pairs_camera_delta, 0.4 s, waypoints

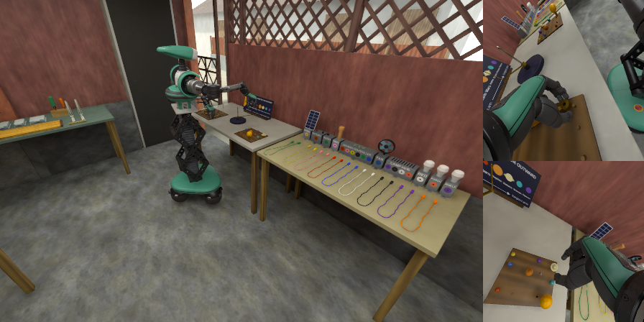R 87 -473 1881, 1 85 52, 91 -23 36, 20, tips 15 22 125, 15 72 125, 6 43 74, -10 40 66, -22 39 60. L -339 -486 2382, 2 88 48, -77 -29 57, 27, tips 15 -25 124, 23 -67 125, 7 -68 125, -10 -40 66, -21 -39 60. Base. Camera 1659, -1 -85 -53

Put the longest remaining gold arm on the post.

R: position x=+0 y=-1 z=+0 grip=+1 thumb thumb_x=+0 thumb_y=+1 thumb_z=+0 index index_x=+0 index_y=+0 index_z=+0 middle middle_x=+0 middle_y=+0 middle_z=+0 ring ring_x=+0 ring_y=+0 ring_z=+0 little little_x=+1 little_y=+0 little_z=-1 | L: position x=+0 y=+1 z=+0 rotation rx=-0.2 ry=-0.1 rz=+0.1 grip=-26 thumb thumb_x=+3 thumb_y=-29 thumb_z=-9 index index_x=-1 index_y=+15 index_z=-4 middle middle_x=-1 middle_y=+14 middle_z=-4 ring ring_x=+0 ring_y=+0 ring_z=-3 little little_x=+1 little_y=+0 little_z=-3 | base forward=+0 left=+0 turn_left=+0.0
